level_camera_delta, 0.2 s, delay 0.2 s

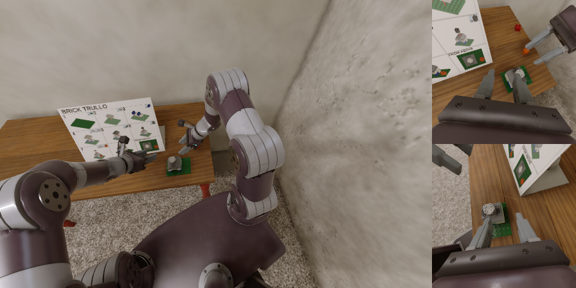R -165 659 422, -66 75 -7, -10 1 100, 51. L -293 611 350, 27 69 67, 93 0 -38, 40. Base. Camera 789, 0 83 55, 100 0 0

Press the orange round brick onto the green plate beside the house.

R561545570502509484500 L500500500500500500500 B500500500
